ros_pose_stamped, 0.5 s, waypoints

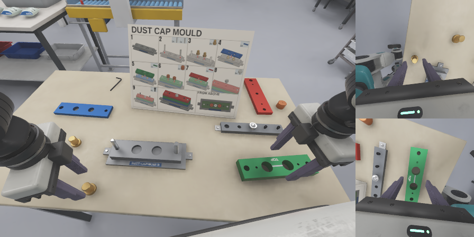R 269 -336 61, 0 0 -100, -99 10 0, 78. L 306 209 67, 0 0 -100, 99 11 0, 54. Base. Camera 145 -13 467, 62 -11 -77, -18 -98 0
right_pose: {position: {x: 0.2693, y: -0.3364, z: 0.0606}, orientation: {x: -0.670, y: 0.743, z: 0.001, w: 0.001}}
right_gripper: {position: 0.0780}
left_pose: {position: {x: 0.3064, y: 0.2087, z: 0.0671}, orientation: {x: 0.667, y: 0.745, z: -0.001, w: 0.001}}
left_gripper: {position: 0.0540}
base: {forward: 0.0000, left: 0.0000, turn_left: 0.000}

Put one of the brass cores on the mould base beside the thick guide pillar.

left_pose: {position: {x: 0.3052, y: 0.2088, z: 0.0286}, orientation: {x: 0.666, y: 0.746, z: -0.001, w: 0.001}}
base: {forward: -0.0003, left: 0.0000, turn_left: 0.000}
